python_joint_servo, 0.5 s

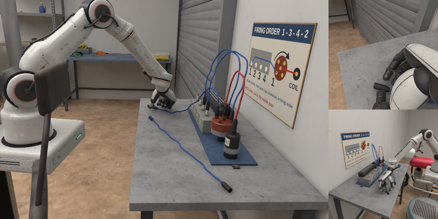R joints -44 42 94 -90 -38 122, 424 602 15, -43 30 -85, 56 83 0, 15, tips 24 41 155, 24 92 157, 9 62 106, -14 57 94, -30 55 85. Torso joints 521. Base. Camera 582 -747 474, -7 94 -33, 99 9 4
arm.servo_j([-0.771, 0.735, 1.647, -1.573, -0.666, 2.131])
arm.gripper.move(0.015)
arm.move_thumb(0.024, 0.041, 0.155)
arm.move_index(0.024, 0.092, 0.157)
arm.move_middle(0.009, 0.062, 0.106)
arm.move_ring(-0.014, 0.057, 0.094)
arm.move_little(-0.030, 0.055, 0.085)
torso.move(0.521)
base.move(0.000, 0.000, 0.000)

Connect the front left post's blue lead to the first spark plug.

arm.servo_j([-0.770, 0.761, 1.641, -1.545, -0.665, 2.099])
arm.move_index(0.025, 0.091, 0.157)
arm.move_ring(-0.014, 0.057, 0.095)
